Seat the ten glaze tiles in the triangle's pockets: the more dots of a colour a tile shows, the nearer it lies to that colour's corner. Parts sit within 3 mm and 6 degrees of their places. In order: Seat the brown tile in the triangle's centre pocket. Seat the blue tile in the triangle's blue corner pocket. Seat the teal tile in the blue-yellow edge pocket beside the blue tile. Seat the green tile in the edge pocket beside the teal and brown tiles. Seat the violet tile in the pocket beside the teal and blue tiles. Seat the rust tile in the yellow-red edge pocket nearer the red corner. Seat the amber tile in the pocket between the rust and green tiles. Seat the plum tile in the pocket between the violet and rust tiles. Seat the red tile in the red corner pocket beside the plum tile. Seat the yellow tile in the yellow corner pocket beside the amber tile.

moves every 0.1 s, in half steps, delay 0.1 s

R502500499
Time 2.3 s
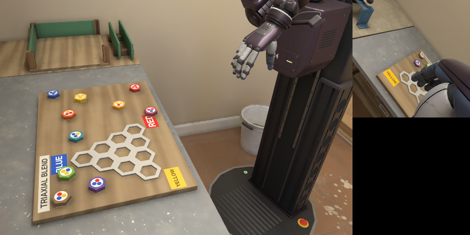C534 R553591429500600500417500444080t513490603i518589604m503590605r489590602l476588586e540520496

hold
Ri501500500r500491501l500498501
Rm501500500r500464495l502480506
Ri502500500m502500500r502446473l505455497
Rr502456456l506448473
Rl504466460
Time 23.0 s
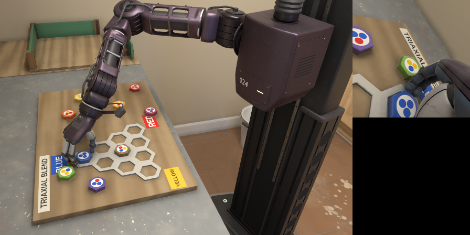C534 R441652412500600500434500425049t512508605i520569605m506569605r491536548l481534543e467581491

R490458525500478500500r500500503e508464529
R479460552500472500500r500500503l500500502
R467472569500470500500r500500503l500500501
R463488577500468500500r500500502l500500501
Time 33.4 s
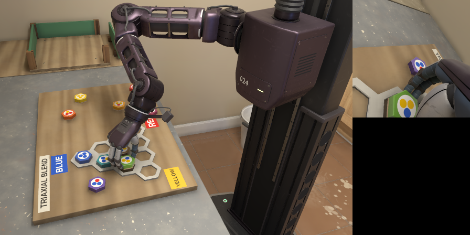C534 R471650406500600500434500425035t513514604i520561605m506561605r491535547l482535543e466583484

R499510498500496500500
R500512500
R502510499500498500500
R504508499
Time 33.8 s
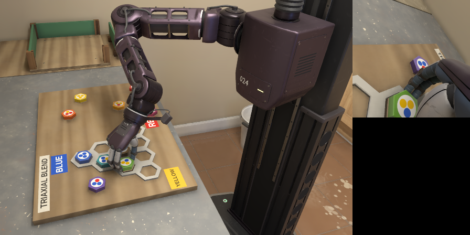C534 R471652406500600500435500424035t513514604i520561605m506561605r491535547l482535543e466584484

hold
hold
hold
Rt501515498i500494500m500492498
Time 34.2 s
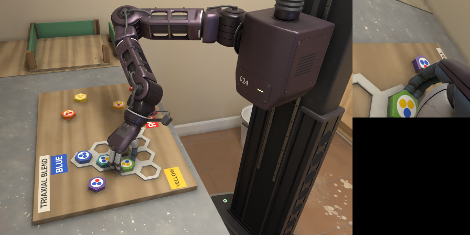C534 R471653406500600500435500424035t513513604i520561605m506561605r491535547l482535543e466584484

Rt500507499i500497500m500496499
R502498499t500499500i500501500m500501500
Rt500498500i500503500m500503500
R502498499t500496500i500505500m500504500
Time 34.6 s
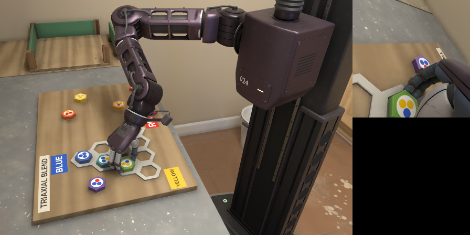C534 R471652406500600500435500424038t513512604i520562605m506562605r491535547l482535543e466584484

R502494499500498500500t500492500i500509500m500511500r500499502l500499502
R499482498500496500500t500495500m500509500r500499505l500499503
R496468495500492500500l501498503e499472504
R483460478500488500500l501499504e501464496
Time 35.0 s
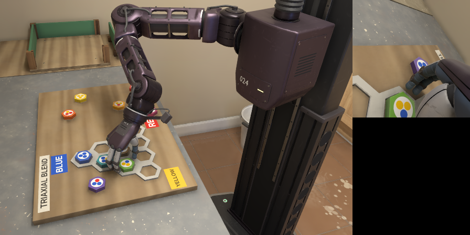C534 R471650406500600500437500423053t513506604i520571605m506572605r491534550l482534545e466583485

R467458457500484500500t500501500r500500502e499464482
R454472440500480500500m499500500r500500502l500500503e499470467
R449486435500480500500
R449502437500482500500r500500502
